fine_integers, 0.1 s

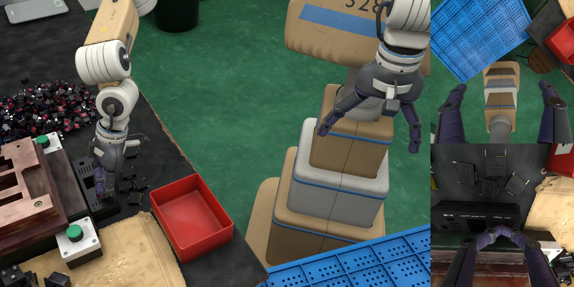R 430 -530 55, 24 -24 -94, 70 71 0, 0, tips 0 -7 145, 0 3 144. L 347 -27 270, 0 0 -100, 0 -100 0, 126, tips 0 75 146, 0 -74 147. Camera 876 -145 726, -68 -19 -70, -27 96 0
43026,-52986,5506,10735,26048,-1842,0,0,-748,14530,0,306,14445,34659,-2653,26953,-31383,-1,48,12610,0,7457,14601,0,-7407,14654

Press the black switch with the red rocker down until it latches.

42948,-53089,6265,10736,26049,-1860,4,0,884,13712,0,-1757,13337,34647,-2613,26953,-31388,-5,49,12610,0,7457,14601,0,-7407,14654
